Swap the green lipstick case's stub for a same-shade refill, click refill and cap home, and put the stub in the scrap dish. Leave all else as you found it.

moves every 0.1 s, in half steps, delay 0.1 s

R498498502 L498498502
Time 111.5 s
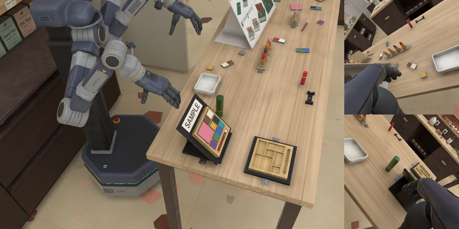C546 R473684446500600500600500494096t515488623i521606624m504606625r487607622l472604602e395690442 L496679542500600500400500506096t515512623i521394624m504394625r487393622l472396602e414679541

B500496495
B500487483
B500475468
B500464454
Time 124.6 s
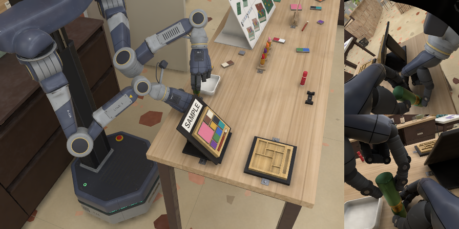C546 R504715478553564556573500431020t515529624i524564625m505564625r490540559l479539554e397715430 L505693479499600500502500600020t516470624i524436626m506436625r490457556l478458551e443670487

L527436510e523404488
Rt502525492r500501498l500501498 L563466521e550412506
R500504502 L587494532e569422521
Rt502524492i498487496m500488496r500501499l500501499e500502500 L595502534e577444534
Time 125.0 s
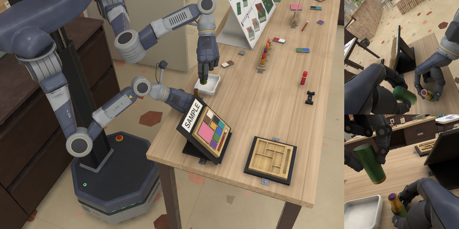C546 R504715478553564556573500432020t515528624i524563625m506564625r490541557l478540552e397715430 L514685482499600500502500600020t516470624i524436626m506436625r490457556l478458551e448655487

Rt502524492m500489496l500501499 L590512531e579478543
Rt502523492i498488496r499501499 L580532529e569508543
Rr499501499 L559556522e546522532
Rt501522493 L528578512
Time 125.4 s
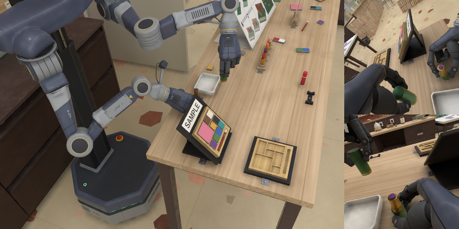C546 R504715478553564556573500431021t515528624i524563625m506564625r490542556l478542551e397715430 L534692488499600500502500600020t516470624i524436626m506436625r490457556l478458551e467650497

L505580503
L498564502
L498544502
L498528502
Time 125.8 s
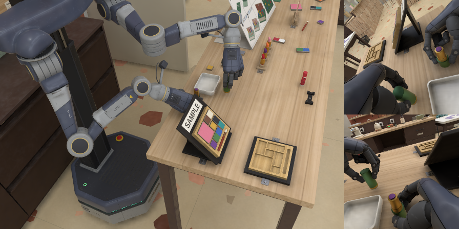C546 R504715478553564556573500431021t515528624i524563625m506564625r490543556l478542551e397716430 L535706489499600500502500600020t516470624i524436626m506436625r490457556l478458551e467658497

L498516502
Rt501524492
hold
hold
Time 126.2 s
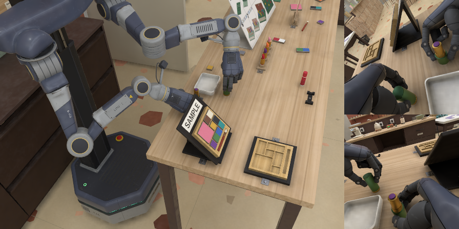C546 R504715478553564556573500431021t515528624i524563625m506564625r490543556l478542551e397715430 L535709489499600500502500600020t516470624i524436626m506436625r490457556l478458551e467659497

Lt501492498i500504499m500503499
Lt499500500i500501500m500501500
Lt500502500i500498500m500499500
Lt500503500i499497500m500497500
Lt500503500i500496500m500496500
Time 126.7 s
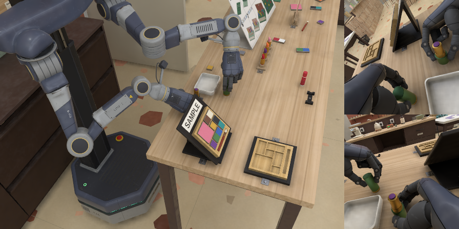C546 R504715478553564556573500431021t515528624i524563625m506564625r490543556l478542551e397716430 L535709489499600500502500600022t515472624i524435626m506435625r490457556l478458551e467659497

Lt500506500i500493500m500493500r500501502l500501501
Lt500505500m500495500r501503503l501503503
Lr500502506l500501504
Li500499500r500501504l501501503
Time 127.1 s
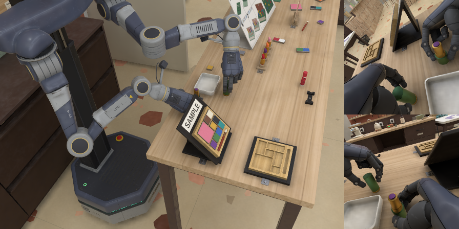C546 R504715478553564556573500431021t515528624i524563625m506564625r490543556l478542551e397716430 L535709489499600500502500600034t515477624i524428626m506429625r490458557l478459552e467659497

Lr500500503l500499504
Lr500500502l501501504
Lr500500502l501501504
Lr500500502
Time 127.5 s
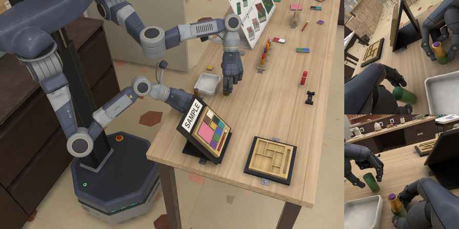C546 R504715478553564556573500431021t515528624i524563625m506564625r490543556l478542551e397716430 L535709489499600500502500600036t515479624i524427626m506428625r490460562l478460557e467659497

L498498500r500500502
L498492500r500500502l500500501
L500480502r500500502
L500460502e504476501
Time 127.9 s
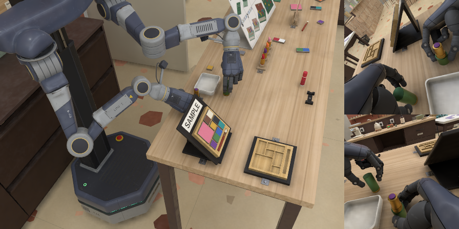C546 R504715478553564556573500431021t515528624i524563625m506564625r490543556l478542551e397716430 L535708488499600500502500600036t515479624i524427626m506428625r490460565l479461559e467659497

L498436502e500460498
L475434495e486468487
L440454483e450484465
L414478472
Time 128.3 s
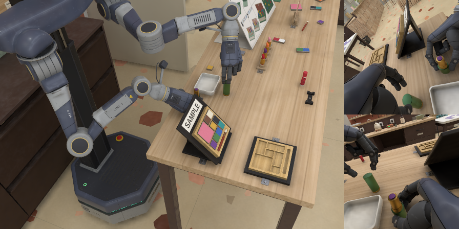C546 R504715478553564556573500431021t515528624i524563625m506564625r490543556l478542551e397715430 L532696488500600500502500600036t515479624i524427626m506428625r490460566l479461560e465653496

L404492470500500500500
L408500471
L415504474e417488468
L435516480e437480481
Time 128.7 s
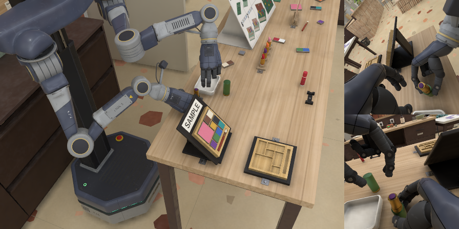C546 R504715478553564556573500431021t515528624i524563625m506564625r490543556l478542551e397716429 L512694481500600500502500600036t515479624i524427626m506428625r490460566l479461560e448654486

L461534490e463502490
L484544499e484522497
L496538501e496518499
L502524500e500510500
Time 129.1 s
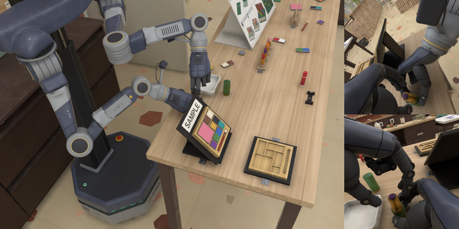C546 R504715478553564556573500431021t515528624i524563625m506564625r490543556l478542551e397715430 L504701479500600500502500600036t515479624i524427626m506428625r490460566l479461560e437653483

L500510500e502506500
Re498494498
hold
Lm500499501
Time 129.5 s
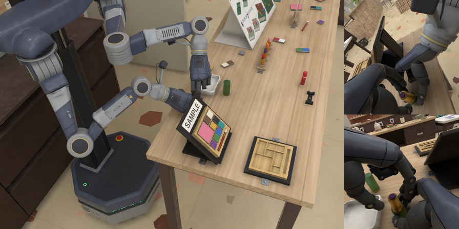C546 R504715478553564556573500431021t515528624i523563625m506564625r490543556l478542551e397716429 L505703479500600500502500600036t515479624i524427626m506428625r490460566l479461560e437654483

hold
Lt500496500i500505500m500503501
Rt500524492 L500502502t500488500i500513500m500512500
L498504502i500513500m500513500
L498506502t500490500i500507499m500506499
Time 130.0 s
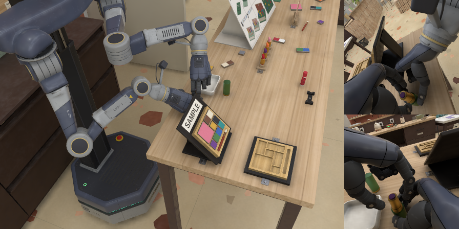C546 R504715478553564556573500431021t515528624i523563625m506564625r490543556l478542551e397715429 L505704479500600500502500600028t515475624i524432626m506431626r490460566l479461560e437654483

Lt500497500i500504499m500504499
L500502502t500497499i499504499m500503499
Lt501488495i499508498m499508497r500500498l500500498
Lt502478491i498512496m499511495r500500497l501500497
hold
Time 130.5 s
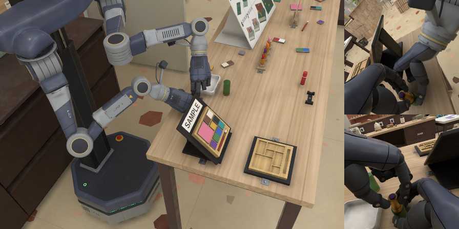C546 R504715478553564556573500431021t515528624i523563625m506564625r490543556l478542551e397715429 L504705479500600500502500600012t515468624i524441625m506441625r490460565l479461559e437655483

Li498511496m500511496r500500497l501499497
L500498502r500500497
L500488502t502480493m500510496l500500498
L500478502t501481494i498510497r500500497l500500498
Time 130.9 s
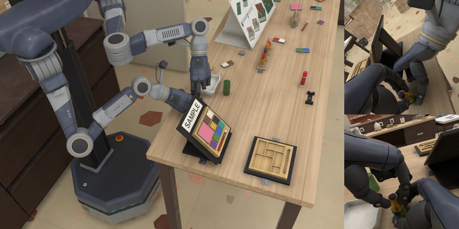C546 R504715478553564556573500431021t515528624i523563625m506564625r490543556l478542551e397715429 L504705479500600500502500600010t516467624i524442625m506441625r490460561l479460555e437655483

L500468502t501483494i498509497m499509496l500500498
L499462506t501485495i498508497m499508496r500499497l500499498
Re500500502 L508452520t501487496i498507498m499507497l500499498e518470504
L520448539t501489496i498506498m500506497l500499498e533446509
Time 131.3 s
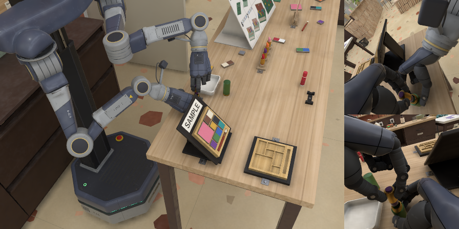C546 R504715478553564556573500431021t515528624i523563625m506564625r490543556l478542551e397715429 L505699479500600500502500600010t515467624i524442625m506441625r490460559l479460553e438652483

L535468567r500499499e553434519
L543496587t501489497l500499499e569436531
L544520585t501487496r499499499e572448537
L537534569t501485495i498508497m500507497r499499499e564480534
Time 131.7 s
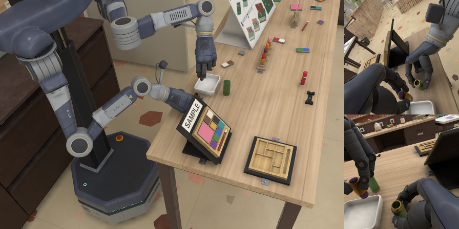C546 R504715478553564556573500431021t515528624i523563625m506564625r490543556l478542551e397715429 L513693495500600500502500600011t515468624i524442625m506441625r490458557l478459551e452637490

L520538541t501484495e539510518
L507534518r500499499e517518506
L499518504
hold
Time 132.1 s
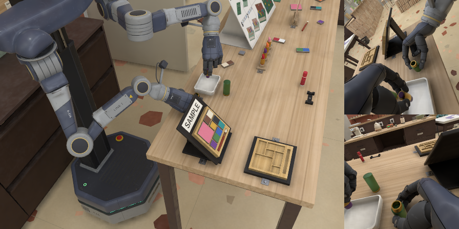C546 R504715478553564556573500431021t515528624i523563625m506564625r490543556l478542551e397715429 L517700502499600500502500600011t515468624i523442625m506441625r490458556l478458551e458638492

L498500500
hold
hold
hold
L498510502
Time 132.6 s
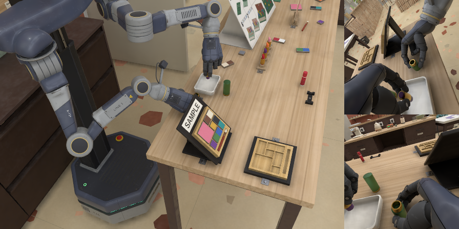C546 R504715478553564556573500431021t515528624i523563625m506564625r490543556l478542551e397715430 L517701502500600500502500600011t515468624i523442625m506441625r490457556l478458551e458639492

L496522499
L496532499
L498536500
L500530502
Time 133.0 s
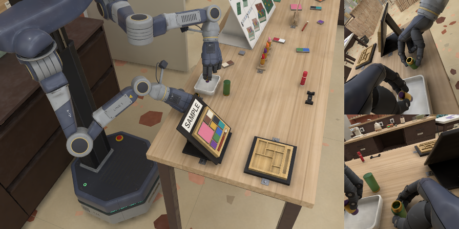C546 R504715478553564556573500431021t515528624i523563625m506564625r490543556l478542551e397715430 L517707501500600500502500600011t515468624i523442625m506441625r490457556l478458551e458643491

L498520502
L498510502
hold
hold
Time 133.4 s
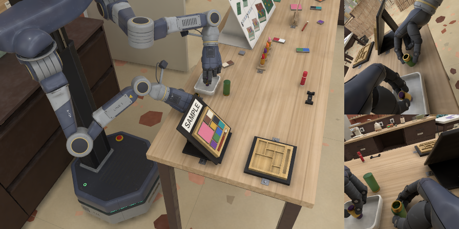C546 R504715478553564556573500431021t515528624i524563625m506564625r490543556l478542551e397715430 L517710502500600500502500600011t515468624i523442625m506441625r490457556l478458551e458644491

hold
Lt500492498i499504499m500503499
Lt499500500i500501500m500501500
Lt500501500i500498500m500498500
Lt500503500i500497500m500497500
Lt500503500i500496500m500496500
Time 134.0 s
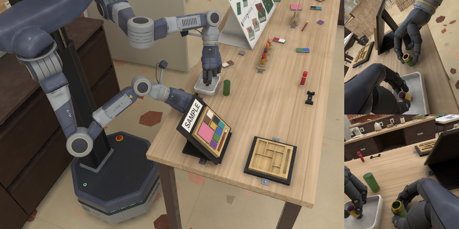C546 R504715478553564556573500431021t515528624i523563625m506564625r490543556l478542551e397715430 L517710502500600500502500600014t515470624i524441626m506440625r490457556l478458551e458644491

Lt500508500i500489500m500491500r500501502l500501501
Lt500506500i500491500r500503503l500500503
Lt500503500r500502506l500501503
Lr500501504l501502506
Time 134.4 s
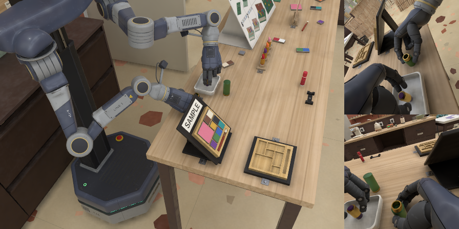C546 R504715478553564556573500431021t515528624i523563625m506564625r490543556l478542551e397715430 L517710502500600500502500600031t515476624i523431626m506431625r490460559l478459553e458645491

hold
Lr500499504
L500498500l500500502
Ll500500502
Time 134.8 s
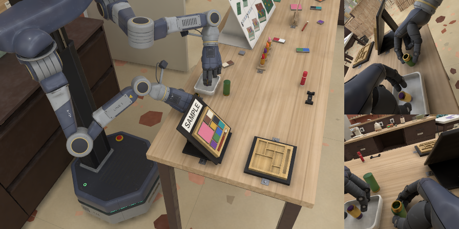C546 R504715478553564556573500431021t515528624i523563625m506564625r490543556l478542551e397715430 L517710502500600500502500600030t515476624i523430626m506430625r490459563l479461558e458645491

Lr500500502
L498490502r500501501
L498476502r500501501e500482502
L500454502e501472504
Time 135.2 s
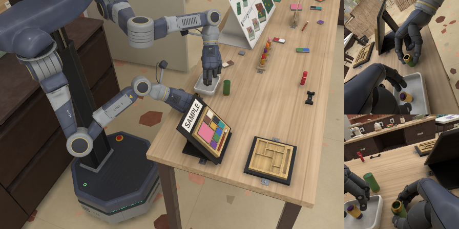C546 R504715478553564556573500431021t515528624i523563625m506564625r490543556l478542551e397715430 L517708502500600500502500600030t515476624i523430626m506430625r490459566l478461560e458644491

L504428503500498500500e495462503
L518424512500490500500e508460512
L545440530500478500500
L567464542500468500500
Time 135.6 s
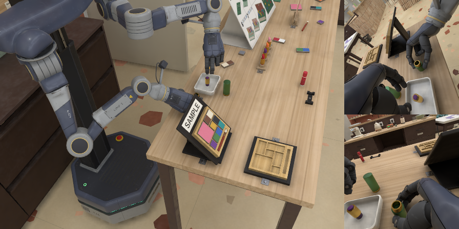C546 R504715478553564556573500431021t515528624i524563625m506564625r490543556l478542551e397715429 L520694503500600500496500600030t515476624i523430626m506430625r490460566l478461560e458636492

L574486546500464500500
L574496546500462500500
L572500546500462500500e542502533
L573500544500462498500e538502532
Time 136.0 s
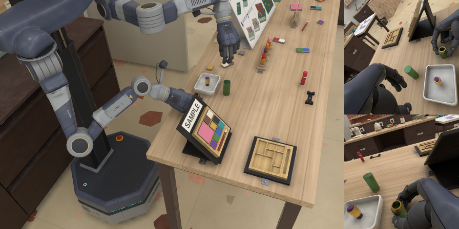C546 R504715478553564556573500431021t515528624i523563625m506564625r490543556l478542551e397715429 L536691513499600500469500595030t515476624i523430626m506430625r490460566l478461560e467636499

L573500544500462498500e536508532
L570500545500462498500e536508534
L570498545500462498500
L571498543500462498500
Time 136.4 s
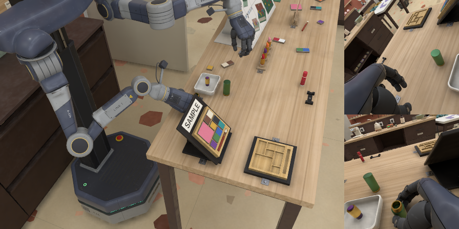C546 R504715478553564556573500431021t515528624i523563625m506564625r490543556l478542551e397715429 L552691523499600500444499583030t515476624i523430626m506430625r490460566l478461560e476636506

L573500544500462498500
L573500544500462498500
Rm499490497 L573500544498462498500e532514543
L571502543498464498500e531512547
